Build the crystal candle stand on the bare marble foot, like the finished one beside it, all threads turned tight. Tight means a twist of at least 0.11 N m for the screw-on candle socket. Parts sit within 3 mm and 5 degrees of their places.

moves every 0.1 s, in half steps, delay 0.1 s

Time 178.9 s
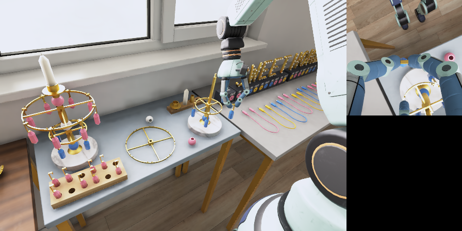C538 R566597395508588452414530542060t500486646i512507646m425543644e569489362

R516562579483528518500
R502554564486516517500
R495538543489508512500
R494522523494504508500
R496510509
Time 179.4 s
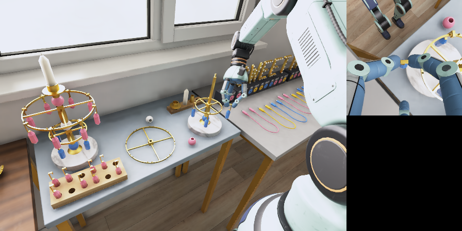C538 R569610412486579441421527555060t500486646i512507646m425543644e576511379

R498504503501500503500
hold
hold
hold
R491500503
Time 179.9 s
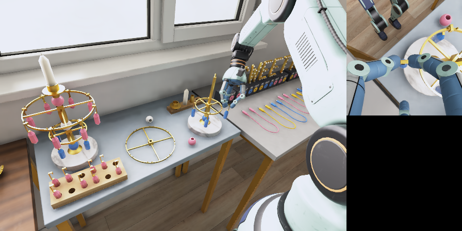C538 R568611413484579441420525555060t500486646i512507646m425543644e576512380

R482500505
R475500505501502498500
R472500505503502499500
R479508505
R491516503
